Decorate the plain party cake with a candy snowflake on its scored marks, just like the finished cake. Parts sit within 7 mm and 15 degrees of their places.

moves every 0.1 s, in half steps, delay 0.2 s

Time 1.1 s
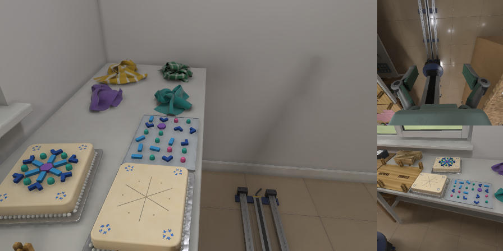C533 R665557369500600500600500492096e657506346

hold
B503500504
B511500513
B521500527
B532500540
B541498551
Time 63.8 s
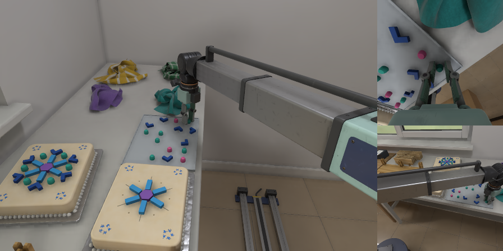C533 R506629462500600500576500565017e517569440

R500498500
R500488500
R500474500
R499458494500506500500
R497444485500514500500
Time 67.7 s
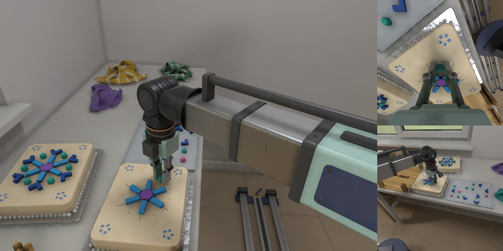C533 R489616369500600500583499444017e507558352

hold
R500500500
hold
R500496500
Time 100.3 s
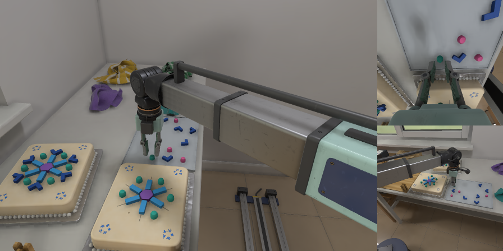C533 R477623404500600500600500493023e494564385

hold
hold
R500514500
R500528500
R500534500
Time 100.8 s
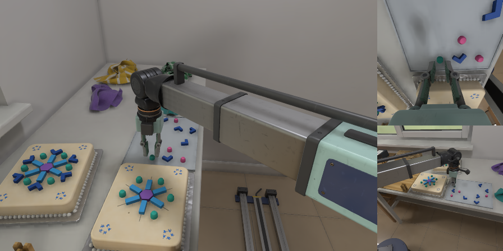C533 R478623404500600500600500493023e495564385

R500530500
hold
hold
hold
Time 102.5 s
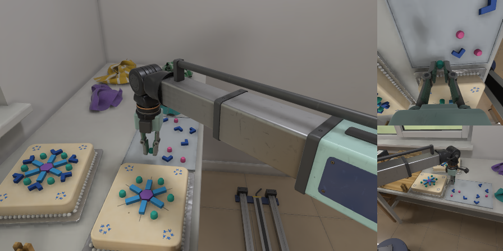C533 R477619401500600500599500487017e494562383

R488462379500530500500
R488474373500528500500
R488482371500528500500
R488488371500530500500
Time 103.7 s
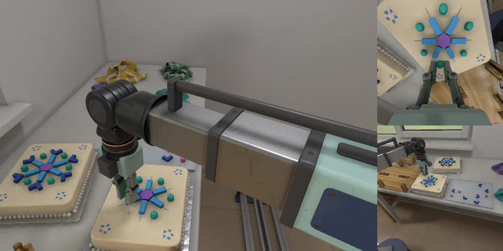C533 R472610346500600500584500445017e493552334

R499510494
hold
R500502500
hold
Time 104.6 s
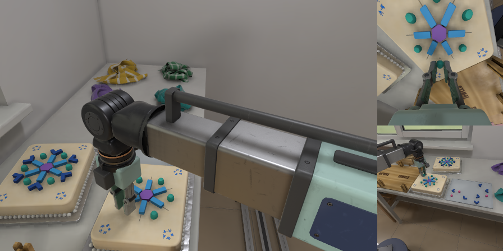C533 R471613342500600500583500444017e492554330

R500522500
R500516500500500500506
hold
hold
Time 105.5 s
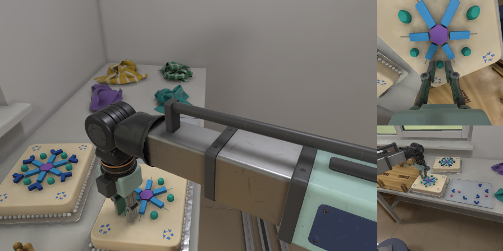C533 R471618342500600500583500444023e493559330

R502468502
R508462522500502500500
R516460548500504500510
R529466584500506500500
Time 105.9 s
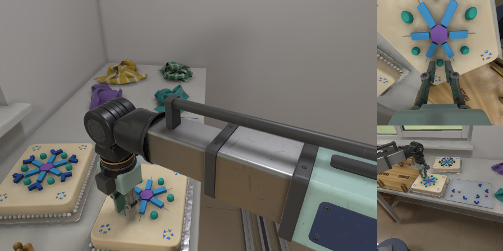C533 R471615343500600500583500444023e493557330

R540476613500506500500
R545484628500508500500
R548492635500508500500
R549496637500508500500
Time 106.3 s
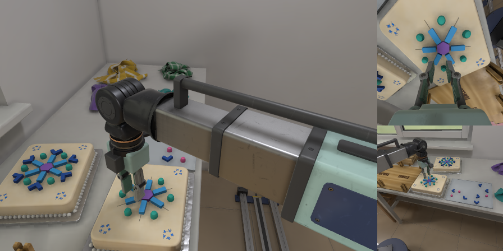C533 R475610353500600500581500442033e496552339

R549498637500508500500
R549500637500508498500
R549500637500508498500
R551500639502508498500
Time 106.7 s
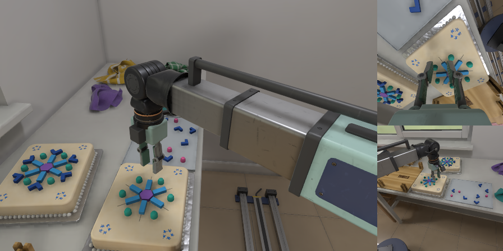C533 R483608375499600499579500438033e502551359

R551500639502508500500
R551502637502508500500
R549504637500508500500
R549508637500508500500
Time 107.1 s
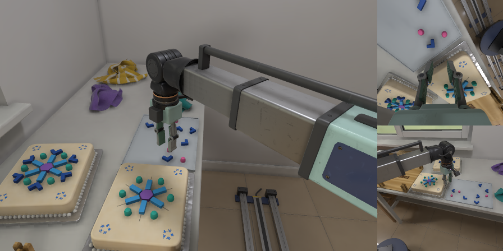C533 R491608398500600499576500435033e507551379

R547512637500508500500
R548520635502508500500
R548528633502508498500
R544540620502508498500
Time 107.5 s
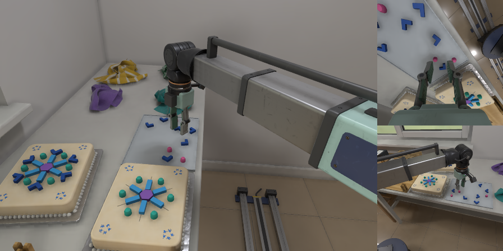C533 R499609420500600499573500431033e513552399

R536552602500506498500
R524558570500506500500
R516556542
R507540518
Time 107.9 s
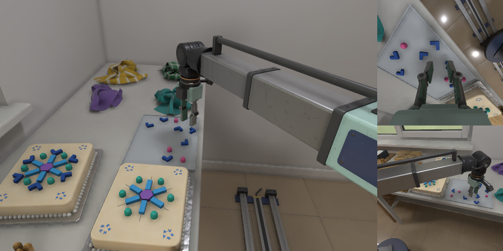C533 R506615439500600500570500428033e519557418

R503526507
hold
hold
hold
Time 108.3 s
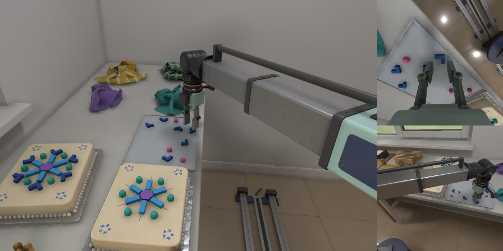C533 R508623445500600499568500427033e520564423

hold
R500516500
R500528500
R500534500
R500528500
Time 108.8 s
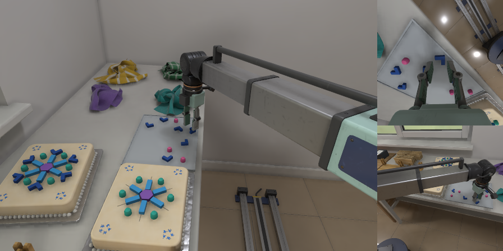C533 R508624445500600500568500427033e520565423

R500518500
hold
hold
R500504500500500500490
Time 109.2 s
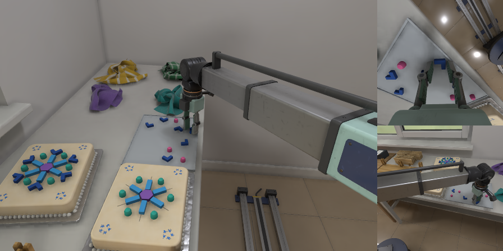C533 R508628445500600500568500427033e520569423

hold
hold
hold
hold
hold
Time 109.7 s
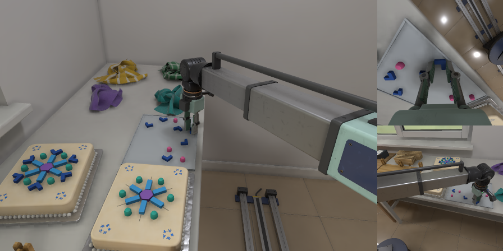C533 R508628445500600500568500427025e520569423

R498496500
R498484502
R498468498500496500500
R498450491500490500500
R495440476500480500500
R487436452500472500500
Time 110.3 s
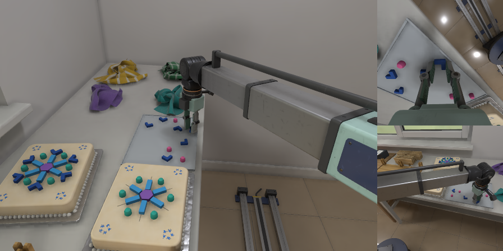C533 R508626445500600500569500427025e520567423

R481440426500464500500
R475448403500458500500
R472458390500454500500
R472468382500452500500
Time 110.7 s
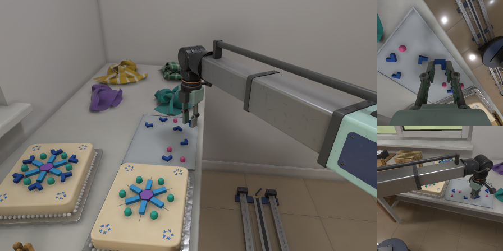C533 R507617439500600500578500437025e519558417

R470478379500452500500
R468484379500452500500
R468486377500452500500
R468490377500452502500
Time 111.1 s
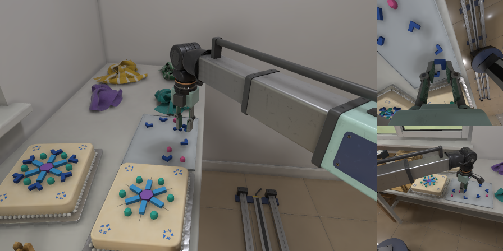C533 R502611420500600500591500460025e515553399

R468492377500452502500
R468494377498452500500
R468496377498452500500
R468498377498452500500
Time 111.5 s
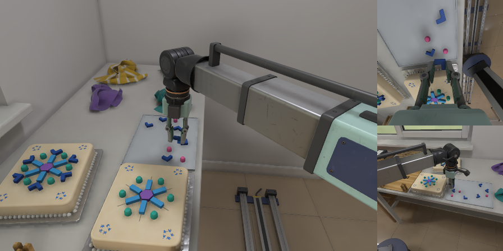C533 R497609400500600501599500485025e512552380

R470500377500452500500
R468500377500452500500
R468500377500452500500
R468500377498452500500
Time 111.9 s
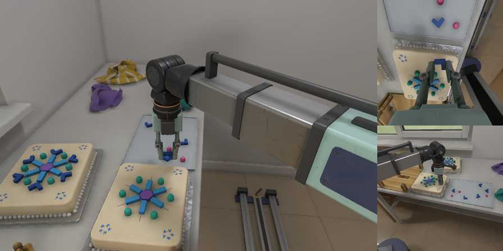C533 R491608381500600500599500513025e508551362

R469500375498452500500
R469500375498452502500
R470502381500454502500
R472504390500456502500
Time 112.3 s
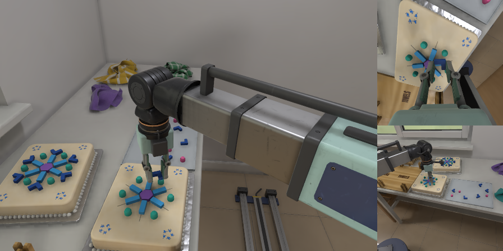C533 R486608361500600500592499539025e505551345

R476510407500464500500
R482516429498474500500
R489518455
R495516476
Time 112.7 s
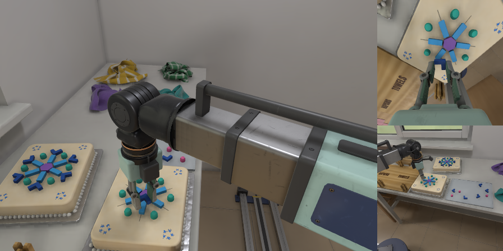C533 R481609342500600501580500560025e502552329

hold
R499506496500498500500
hold
hold
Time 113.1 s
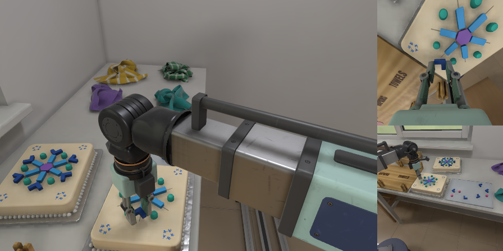C533 R480611337500600500576500565025e501554324

hold
R498510500500502500500
R498522502
R498530502
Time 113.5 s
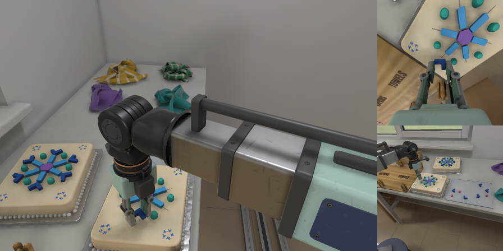C533 R480612336500600500576500565025e501554324

R498530502500502500500
R500522500
R500514500500502500503
R500508500
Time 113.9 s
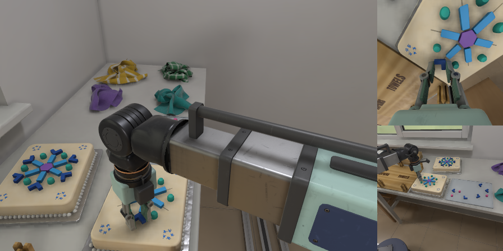C533 R479616337500600500576500565025e501557324

R500502500500500500500
R500498500
R500492500
R500480500
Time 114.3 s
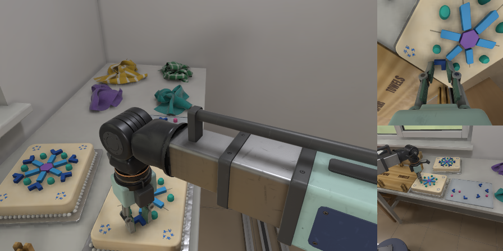C533 R479618337500600500577500564028e501559324

R499470504
R501462523
R500460549500500500504
R500466586
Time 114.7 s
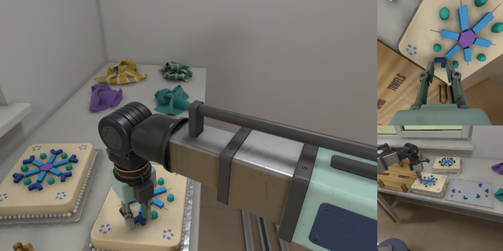C533 R479614337500600500577500564028e501557324

R501474615
R501484633
R502490639
R501496641500498500500
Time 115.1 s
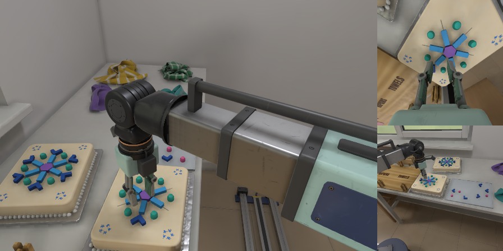C533 R479609351500600500577500564032e500552334

R501498643
R501500643
R501500643
R501500643
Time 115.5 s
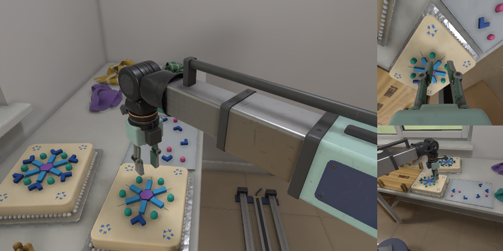C533 R480608373500600499576501565032e499551355

R501500643
R501500643
R501500641
R501500641
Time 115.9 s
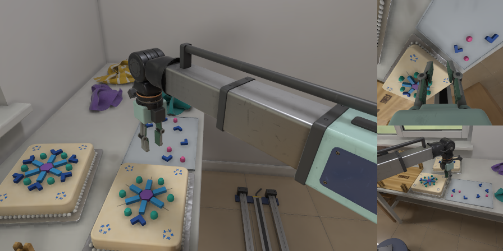C533 R480608397500600499576501565032e497551376

R501502641502498500500
R501504643
R501506643
R501508643
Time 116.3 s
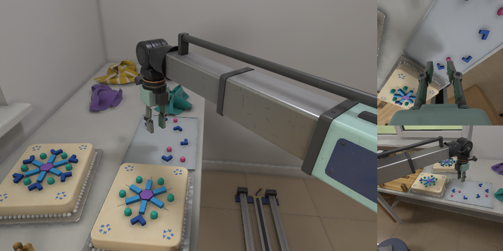C533 R480608419500600499576500565032e496551397

R501512641
R502520639
R500528637
R501542623
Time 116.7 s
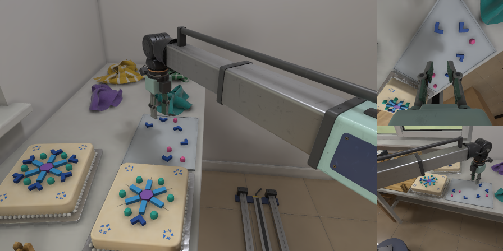C533 R480610442500600500575500566032e495552419

R501552604
R501558572
R499556543
R500540518
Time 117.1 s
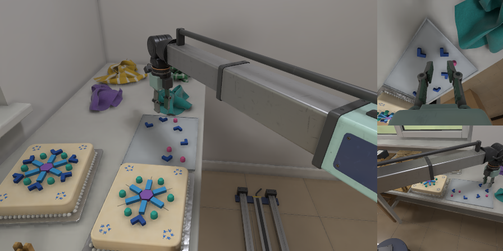C533 R481616462500600500575500566032e494557439

R501524506
R502512502
hold
R500502500
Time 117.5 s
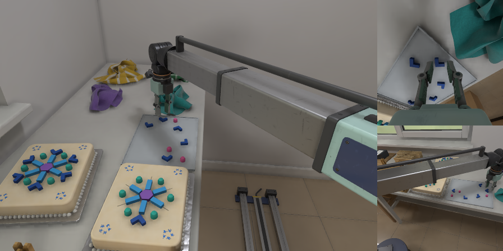C533 R481623466500600500575500566032e494564444

hold
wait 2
R498516500
R496528499
R496534499
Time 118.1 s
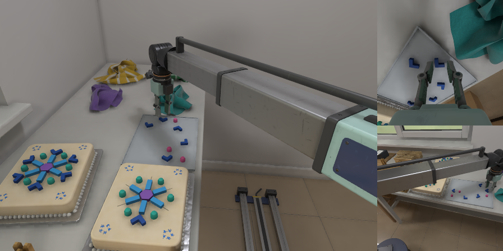C533 R481623466500600500575500566032e494564444

R498528502
hold
hold
R500504500
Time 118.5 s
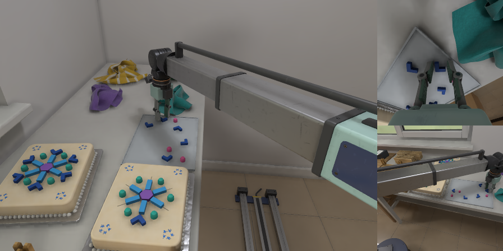C533 R480628466500600500575500566032e493568444

R500504500500500500491
hold
hold
hold
R500496498
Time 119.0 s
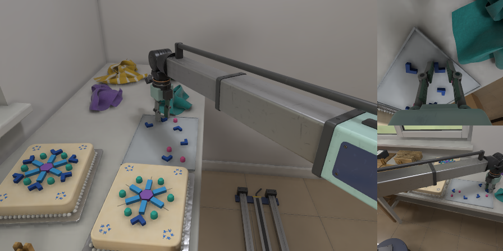C533 R480628466500600500575500566025e493569444

R500486500498500500497
R499468496498496500500
R498448491500492500500
R496436471500484500500
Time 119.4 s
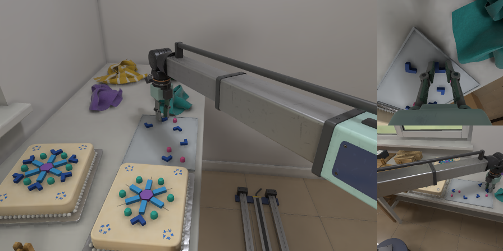C533 R480627466500600500575500566025e493569444

R491432443500476500500
R487438414500470500500
R482446390500464500500
R479458375500462500500
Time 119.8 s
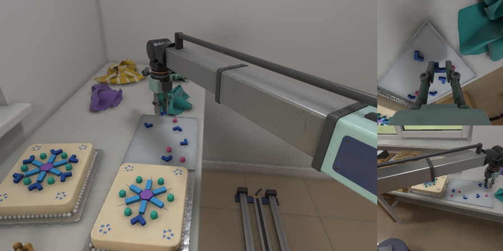C533 R479618460500600500569500572025e493561441

R479470367500460500500
R477478364500460500500
R480482363500460500500
R480486363500460500500
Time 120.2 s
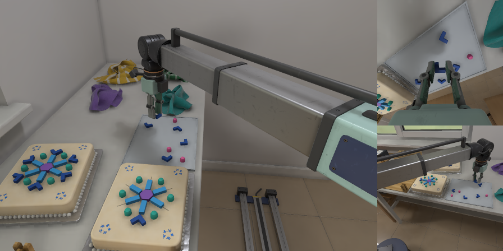C533 R476611440500600500552500585025e491554423

R480490363498460500500
R480494363498460500500
R478498363498460500500
R478498361500460500500
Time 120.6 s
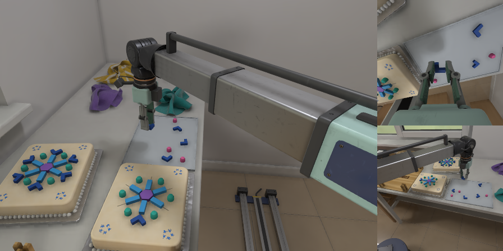C533 R472609418500600500532500595025e489551401

R478500361500460500500
R478500361500460500500
R480500363498460500500
R481502367498462500500
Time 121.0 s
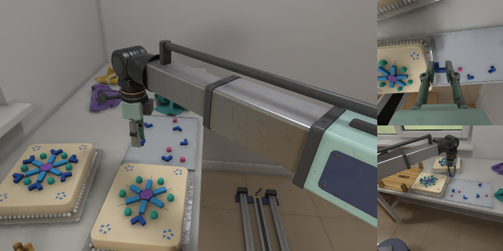C533 R469608396500600500509500600025e487551381

R481504377498464502500
R485510397500472502500
R488516422500480502500
R492518449500488500500
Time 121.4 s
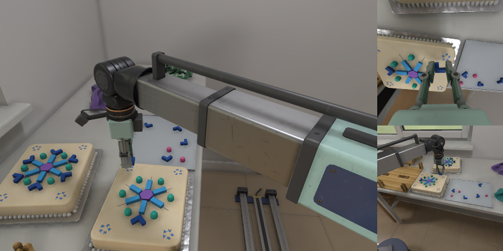C533 R465609375500600500488500599025e485551361

R496516473
hold
R499506496
hold
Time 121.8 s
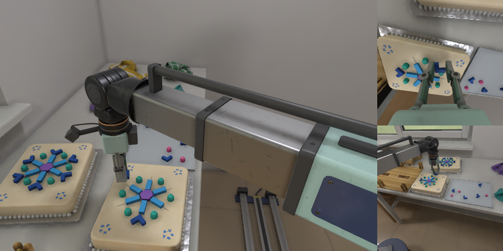C533 R464611366500600500481500598025e484553352

hold
hold
R498512500500498500500
R498522500
R498528500
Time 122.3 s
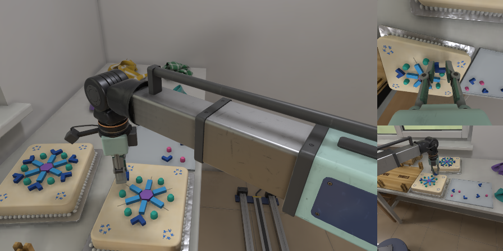C533 R464612366500600500481500598025e484554351

R498528500500498500500
R500522500
R500516500500498500505
hold
